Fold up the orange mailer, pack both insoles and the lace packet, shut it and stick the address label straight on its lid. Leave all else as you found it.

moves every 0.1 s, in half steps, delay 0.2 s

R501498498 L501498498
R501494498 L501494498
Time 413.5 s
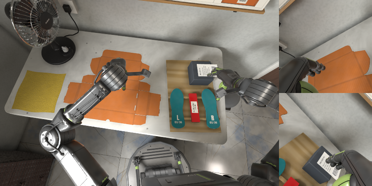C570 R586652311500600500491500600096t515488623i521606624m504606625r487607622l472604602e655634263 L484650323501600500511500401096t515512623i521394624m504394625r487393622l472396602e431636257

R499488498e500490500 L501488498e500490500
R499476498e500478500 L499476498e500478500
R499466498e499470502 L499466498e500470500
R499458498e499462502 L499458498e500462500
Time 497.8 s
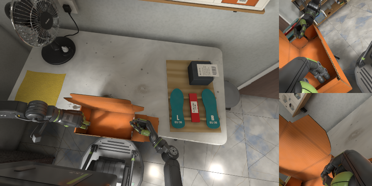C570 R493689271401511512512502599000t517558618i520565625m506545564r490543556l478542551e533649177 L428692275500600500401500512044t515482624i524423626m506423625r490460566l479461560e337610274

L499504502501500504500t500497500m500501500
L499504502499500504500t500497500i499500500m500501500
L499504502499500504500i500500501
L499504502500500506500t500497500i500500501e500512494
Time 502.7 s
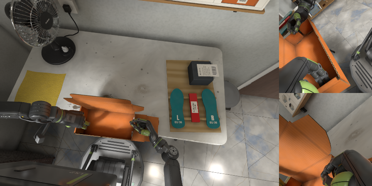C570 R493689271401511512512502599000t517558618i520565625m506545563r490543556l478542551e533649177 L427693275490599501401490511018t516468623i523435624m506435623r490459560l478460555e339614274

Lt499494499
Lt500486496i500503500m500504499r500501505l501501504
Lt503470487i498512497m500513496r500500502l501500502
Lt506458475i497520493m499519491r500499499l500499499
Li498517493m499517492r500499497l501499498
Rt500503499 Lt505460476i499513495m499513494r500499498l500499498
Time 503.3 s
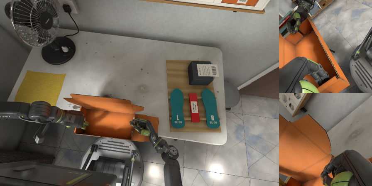C570 R493689271401511512513502599000t517559618i520565625m506545563r490543556l478542551e533649177 L426693275489599501401489511004t516462622i522443622m506443621r490458561l479460556e339614274

Lt505461476r500499498l500499498
Lr500499497
Ll500499498
Lr500500498l500499498
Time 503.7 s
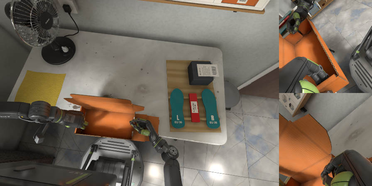C570 R493689271401511512512502599000t517559618i520565625m506545563r490543556l478542551e533649177 L426693275489599501401489511003t516461622i523443622m505443622r490457558l478459553e339614274

L506500502499498496500
L506500502498500491500
L506500502499500489500
L506500502498500491500
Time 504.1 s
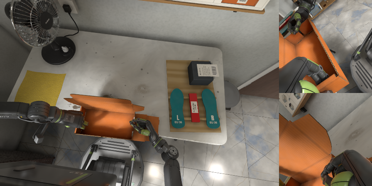C570 R493689271401511512512502599000t517559618i520565625m506545563r490543556l478542551e533649177 L426693275492600501401492511003t516461622i523443623m505443622r490457557l478458552e338613273

hold
hold
L503500503500500500500
hold
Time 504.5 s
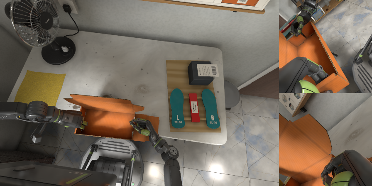C570 R493689271401511512512502599000t517559618i520565625m506545563r490543556l478542551e533649177 L426693275496600500401496511003t516460622i523442623m505443622r490457556l478458552e337613272

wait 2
L501500502
hold
Lt504463477i498515494m500515493r500500499
Rt500503498i498494498
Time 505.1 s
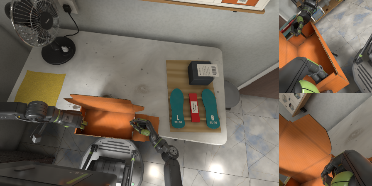C570 R493689271401511512512502599000t517559618i520565625m506545563r490543556l478542551e533649177 L426693275496600501401496511003t517460622i523442623m505442622r490457556l478458552e337613272

Rt500502498 L501500502
Ri498495498
Rt500501498
Ri498496498
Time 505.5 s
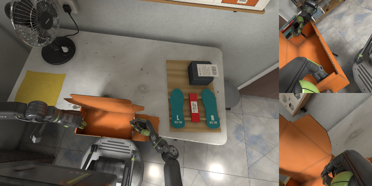C570 R493689271401511512512502599000t517559617i520565625m506545563r490543556l478542551e533649177 L426693275496600501401496511003t517460622i523442623m509442623r490457556l478458551e337613272

Rt499500498i498496499
Rt499501499 L504500501499500502500t501478490i499509497m497509496
R501518498493500502500i498496498 L508502500501500504500t500498500i500501500m500501500
Rt499502500i498496498 L511502499500498506500t500502500i500498500m501498500
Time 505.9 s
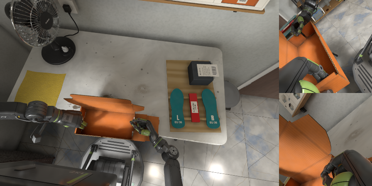C570 R493689271401511512512502599000t518559616i520565625m506545563r490543556l478542551e533649177 L426693275496600501401496511003t517460622i523442623m509442623r490457556l478458551e337613272

Ri498495498 L510502501500498506500t500501499i500497500m501497500
L508502500500500506500i500497500m501497500e507516498
Rt499502500 L506502502500500506500e505518495
L504500501t499500501i500495502m499498502r500502507l501503507e505512497
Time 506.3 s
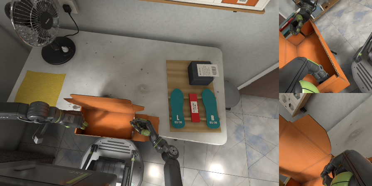C570 R493689271401510512512502599000t518559617i520565625m506545563r490543556l478542551e533649177 L427693275492600501401492510011t517466623i523440623m509440623r490457556l478458551e338615272

R500516500t499503499i497494497 L504500501499498502500t499494499i500499501m497500501r500503509
Lt501484495i499504499m497505499r500502506l501502504
Lt502477491i499510497m498510496r500499499l500499498
Lt502481493i499506498m499507497r500500497l501499498
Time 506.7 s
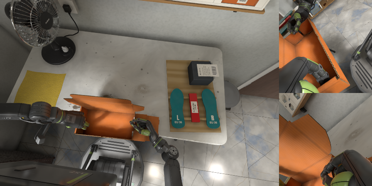C570 R493689271401510512512502599000t517559618i520565625m506545563r490543556l478542551e533649177 L427693274489599501401489509015t516467624i523436625m507437624r490460562l479461557e339617272

Lt502482494r500500497l501499498
Lt504470487i499507498m499508497r500499497l500499498
Lt506459475i498514494m499515492r500499498
Lr500499498l500500498
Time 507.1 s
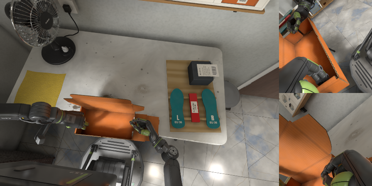C570 R493689271401511512512502599000t517559618i520565624m506545563r490543556l478542551e533649177 L427693275489599501401489509006t516464623i522442623m506443622r490459560l479459555e339617272

Lt506459474i498516493m499517491r499499498l500499498
Lt506460475
hold
L505498503499500496500l500500499
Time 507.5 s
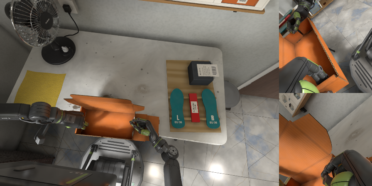C570 R493689271401511512512502599000t517559617i520566624m506545563r490543556l478542551e533649177 L427693274489599501401489509003t516461623i522443623m506443622r490457557l478458552e339617272

L505498503500500494500
L505500503500500492500
L505500503499500489500
hold
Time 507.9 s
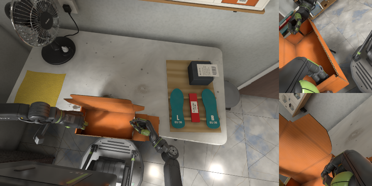C570 R493689271401510512512502599000t517559617i520566624m506545563r490543556l478542551e533649177 L427693274492600501401492509003t516462623i523444623m506444623r489457556l478458551e337616271

hold
L507502504501500498500
L505506503t504465480i498512495m499514492r500500499
L505510503499500498500t502471486i499508497m499510495
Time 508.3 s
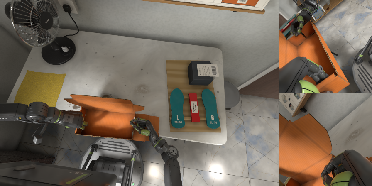C570 R493689271401510512512502599000t517559617i520566624m506545563r490543556l478542551e533649177 L427693274495600500401495510003t516461623i523444623m506444623r489457556l478458551e337615270

L505512503499500498500t501478491i499504499m500507497
L505516503t502481493i500504499m501505499
L503518503t501484494i500503499m501504499
L503520503t501485494i500501499m500502499
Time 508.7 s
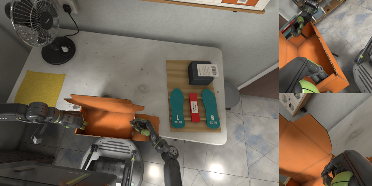C570 R493689271401510512512502599000t517559617i520566624m506545563r490543556l478542551e533649177 L427693274497600500401497510004t516462623i522443623m506444623r489457556l478458551e337615270

L501522502t501486495
L501524502498498499500t501486495i500499500
L501526502t500487496m500501500
L499526502i500499501m500500501
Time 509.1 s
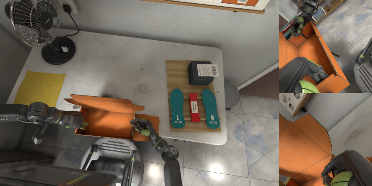C570 R493689271401510512512502599000t517559617i520566624m506545563r490543556l478542551e533649177 L427694275497600501401497510005t516465624i522444623m506445622r490457554l478458551e337616270

L499528502t500486496
L498530501t500486496
L498532501
hold
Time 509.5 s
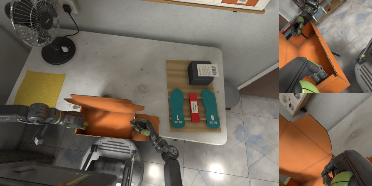C570 R493689271401510512512502599000t517559617i520566624m506545563r490543556l478542551e533649178 L428695275498600503401498510008t516467624i523443624m506445623r490457552l477458551e337617270

hold
hold
Lm500499500
Lt500485496
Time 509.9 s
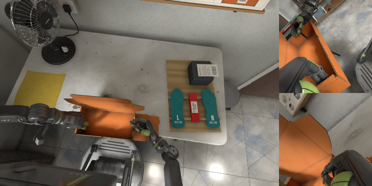C570 R493689271401510512512502599000t517559617i520566624m506545563r490543556l478542551e533649178 L428695275498600504401497510009t516468625i523443624m506445623r490457552l477458551e337617269

R501500504500500500500 L501500504500500500500
hold
Rt500503499 Lt500486496i500501500m500502500r500500502
R501504498 Lm500503499
hold
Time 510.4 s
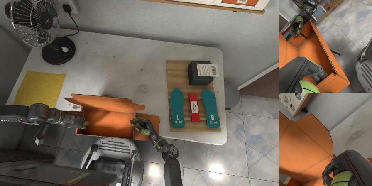C570 R493689272401511512512500599000t516559617i518566624m506545563r490543556l478542551e533649177 L428694275497600505401497511007t516465624i523443624m506443624r490457554l477458551e337617269

R501508498496500501500 L502504501496498501500t500491497m500502499r500500501
R501518496491500502500 L502504501495498503500t500498499i500500499m499500500
R503524495487500503500 L502502499495498505500t500502500i500498500m500498500r500500501
R503524495 L502500499494498507500r500500501
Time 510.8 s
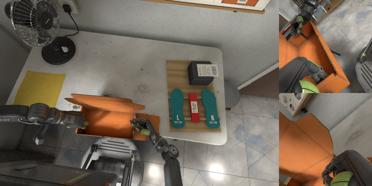C570 R493689272401510512512502599000t517560617i518567624m506545563r490543556l478542551e533649177 L428694275497600504401496510007t516465625i523443624m506444624r490457554l478458551e337617269

L504498501496498507500r499500500
L504498501496498507500i500502500r500500499e507514498
L503498503496498507500r500500499
L501498502
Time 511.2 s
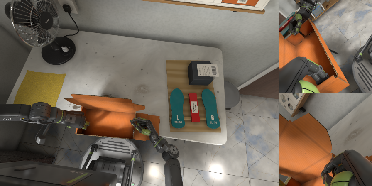C570 R493689272401510512512503599000t518560617i520567624m506545563r490543556l478542551e533649178 L428694275492600501401492509011t516468625i523441624m506442624r489457554l478458551e339619270

L501498502
hold
Lt501498499i500502499
Li500503499
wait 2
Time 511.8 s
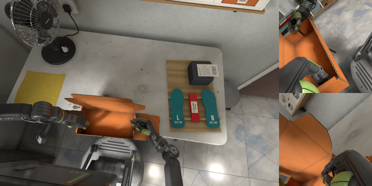C570 R493689272401510512512503599000t518560617i520567624m506545563r490543556l478542551e533649177 L428694275490599499401490508011t516468625i523442624m506441624r490457554l478458551e339619270

L499502502i499503500
Lt501498500
L501500502i499503499
Lt501498500
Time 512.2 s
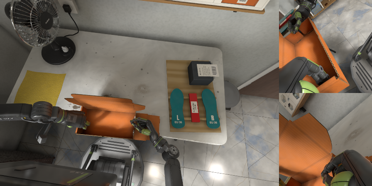C570 R493689272401510512512503599000t518560617i520567624m506545563r490543556l478542551e533649177 L428694275490599499401490508010t516467624i523443624m506441624r490457554l478458551e339619270

Lt499498500i501499501m500499502r500502505l501502504
Lt499499500i501497501m500502502r500503512l501503509
Li501497501
Lm500505500
Lt500484495i499506498m500506496r500500504l501500501
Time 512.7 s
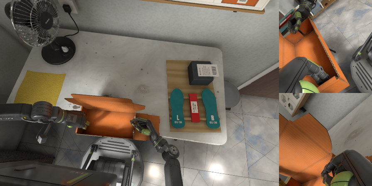C570 R493689271401510512512503599000t518560617i520567624m506545563r490543556l478542551e533649178 L428693275490600500401490508012t516468625i523441625m506441626r490460560l478461556e339619270

Lt503467485i497516494m499514491r500499501l501499498
Lt506453472i496523489m498521486r500499498
Lt507453471m498518489l501500497
Li497517492m498516491r500499498l501500498
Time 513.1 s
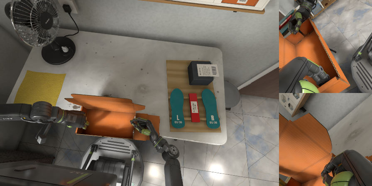C570 R493689271401510512512503599000t518560617i520567624m506545563r490543556l478542551e533649178 L428693275490599500401490508004t516465624i522446623m506446623r490459562l479461558e339619270

Lr500499498l501500498
Lr500499497l500500498
L501504498499500498500l500500498
L501504498498500493500
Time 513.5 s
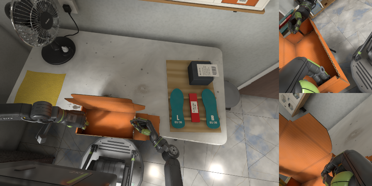C570 R493689271401510512512503599000t518560617i520567624m506545563r490543556l478542551e533649177 L428693275490599500401490508003t517464624i526447624m507446623r490458559l479460556e339619270

L501504498498500491500r499499498l500499498
L501504498498500491500
L501504498
L501504498499500498500i492517491l500499498
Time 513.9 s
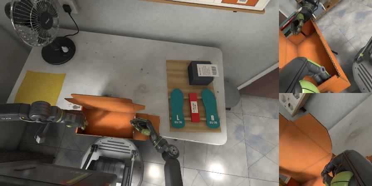C570 R493689271401510512512503599000t518560617i520567624m506545563r490543556l478542551e533649177 L428693275495600500400495508002t517464624i527447624m508446623r490457557l478460553e337618269

hold
hold
L502508499498502499500t505458475i492517491m497515492l500499499
L501510498t504464481i493514493m498511494
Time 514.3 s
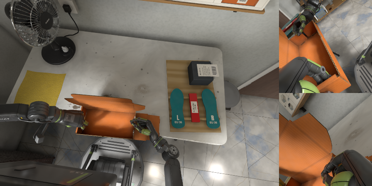C570 R493689271401510512512503599000t518560617i520567624m506545563r490543556l478542551e533649177 L428693275497600500400497507002t517464624i527447624m508446623r489457556l478459551e337618268

L501514498t503471487i494510495m498507497
L501518498498500499500t502476490i496508496m497505498
L501520498t500479492i497505498
R501522496 L500522500498500499500t501481494i498504499m499505498
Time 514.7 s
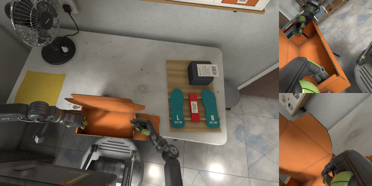C570 R493689271401510512512503599000t518561617i520567624m506545563r490543556l478542551e533649178 L428694275498600499400498508003t517464624i524446624m507446623r489456556l477458551e337618268

L500526500t501483494m500504498
L500528500498500499500t501484495i499503499
L498530499i500502499m500502499
L498532499t500484495
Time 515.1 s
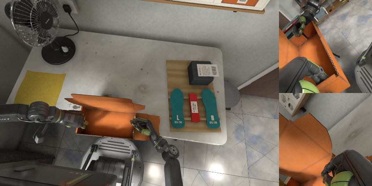C570 R493689271401510512512503599000t518561617i520567624m506545563r490543556l478542551e533649178 L428694275499600500400499508004t516466624i522447624m506446623r489456554l477458550e337618268

L496536499
L496538499t500484495i500501500m500501500r500500502
L494540498
L494542498
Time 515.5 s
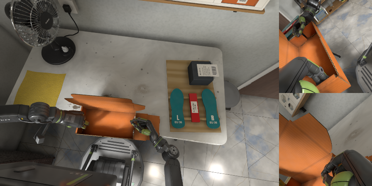C570 R493689271401510512512503599000t518561617i520567624m506545563r490543556l478542551e533649178 L429695275499600502400499509006t517468625i523447623m506447623r489457553l477458550e337619268

hold
hold
hold
hold
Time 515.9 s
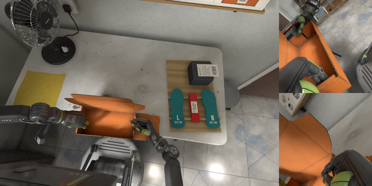C570 R493689271401510512512503599000t518561617i520567624m506545563r490543556l478542551e533649178 L429695276499600503400498509007t517469625i523448623m506448623r490457551l477458550e337619268

L492530498491498504500t500487496r500500502
L492522498490498506500t500495499r500500501
L495516497492498506500t500502500i500499500m500499500r500500501
L495506497494496507500t500503500i500498500m500498500r500500501
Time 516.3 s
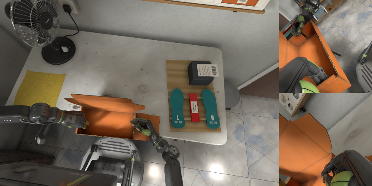C570 R493689271401510512512503599000t518561617i520567624m506545563r490543556l478542551e533649178 L429695276496600503400496509006t517469625i523447624m506447623r490457551l477458550e338620268

L497498497494498507500r500500501
L499492498494500507500t500501500
Lt500499500i500499500m500498500r500501502l500501501
hold
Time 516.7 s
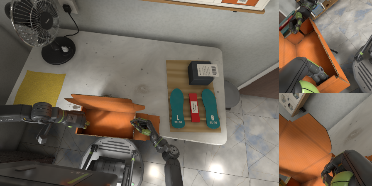C570 R493689271401510512512503599000t518561617i520567624m506545563r490543556l478542551e533649177 L428695275491600500401491509012t517472625i523445624m506445623r490457552l477458551e339620269

L499498502500498500500
hold
L501500502
hold
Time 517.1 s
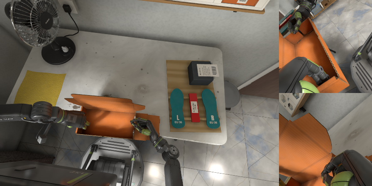C570 R493689271401510512512503599000t518561617i520567624m506545563r490543556l478542551e533649177 L428694275490600500401490508012t517471625i523444624m506443623r490458554l477459551e339620269

hold
Lt498492499i501501501m500501502r500501512l502502508
hold
Lm500502501
Lt499499499i500503500m500504500
Li500504500m500505500
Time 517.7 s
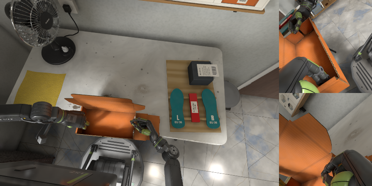C570 R493689271401510512512503599000t518561617i520567624m506545563r490543556l478542551e533649177 L428693275490600500401490508008t515467625i524444625m506444625r490460561l479461558e339620269

Lt501489497i499503499m500503498
Lt503470488i497511495m499511493r500500501l500500498
Lt506455476i495518490m498517488r500499498
Lt507452471i496520489m498519488l501500497
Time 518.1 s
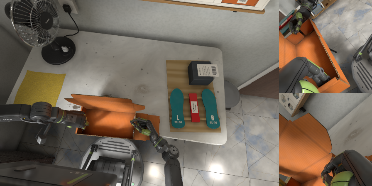C570 R493689271401510512512503599000t518561617i520567624m506545563r490543556l478542551e533649177 L428693275490600500401490508005t515466624i523446625m506446624r490459562l479461559e339620269

Lm498519488r500499498
Lr500499497l501499498
Li496520489l501499498
L501504504499500498500r499499497l500500498
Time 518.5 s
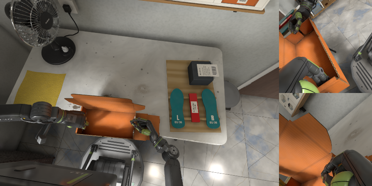C570 R493689271401510512512503599000t518561617i520567624m506545563r490543556l478542551e533649177 L428693275490600500401490508003t514464624i522447624m506447624r490458560l479461556e339620269

L501504504499500496500l500500498
L501504502500500494500
L501504502498500491500r500500498l500499498
L501504502498500491500
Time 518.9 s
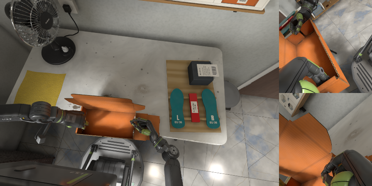C570 R493689271401510512512503599000t518561617i520567624m506545563r490543556l478542551e533649177 L428693275493600500401493508003t515464624i523447624m506447624r490457557l479460554e338619268

L501504502
Ll500499498
hold
hold
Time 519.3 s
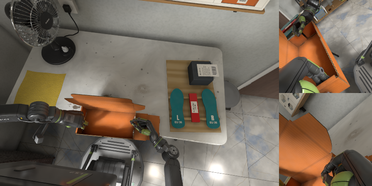C570 R493689271401510512512503599000t518561617i520567624m506545563r490543556l478542551e533649177 L428693275497600499400497508002t515464624i523447624m506446624r490457556l478459551e337618268

L501508502t506459478i496517492m499516491
L501512502t505466484i497514494m499513494r500499500
L501514502t504473489i497510496m499510496
L501518502499500498500t503476491i497508497m500508497
L499520502t502478492i498507497m501507496
L499522502t502480493i499506497m501506497
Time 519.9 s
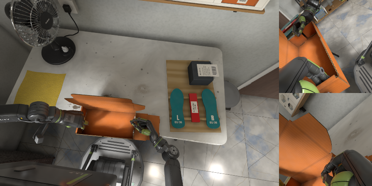C570 R493689271401510512512503599000t518561617i520567624m506545563r490543556l478542551e533649178 L428694275498600499400498508003t515465624i523447625m505447624r490457556l478458551e336618267

L499526502t502481494i499505498
L499528502t502482494m500505498
L498532501i499504499m499504499e507506504
L498534501t501482494
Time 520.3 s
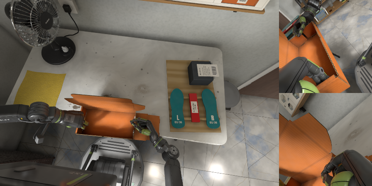C570 R493689271401510512512503599000t519561617i520567624m506545563r490543556l478542551e533649178 L428694275499600500400499508004t515467625i523448624m506448623r490456554l478458550e337619267

L496536501
L496540501t501482495i500502499m500502499
L494542500
L492544500
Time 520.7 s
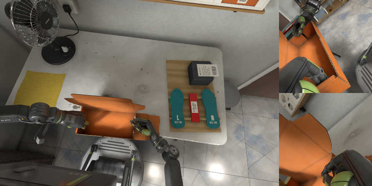C570 R493689271401510512512503599000t519561617i520567624m506545563r490543556l478542551e533649178 L429695275499600502400499509005t516469625i523449624m506449623r490457552l478458550e337619268

hold
hold
L490534499t500485496r499500503
L490524499t500495499i500501500r500500501
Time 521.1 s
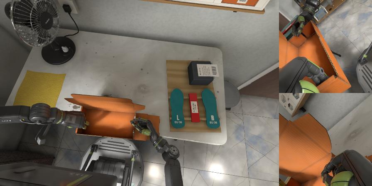C570 R493689271401510512512503599000t519561617i520567624m506545563r490543556l478542551e533649178 L429695275499600503400498509006t516470626i523449623m506449623r490457551l478458550e337619268

L490516499t500501500i500499500m500499500
L492508500t500504500i500497500m500497500
L492498500t500505500i500495500m500495500
L492492500t500508499i501486501m500486501r500502506l501502502
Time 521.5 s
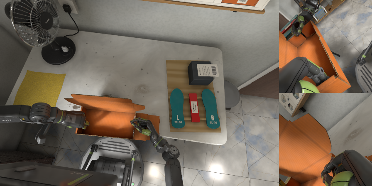C570 R494689271401510512512503599000t518560617i520567624m506545563r490543556l478542551e533649178 L429695275498600501400498509009t516472626i523448624m506448623r491457551l478458550e337619268

L496494501t499503499m500487502r500503510l501502505
Lt499500499i500490501r499502510l501501504
Lm500496501r499501512l501501506
Lt500498500i500498501r499500510
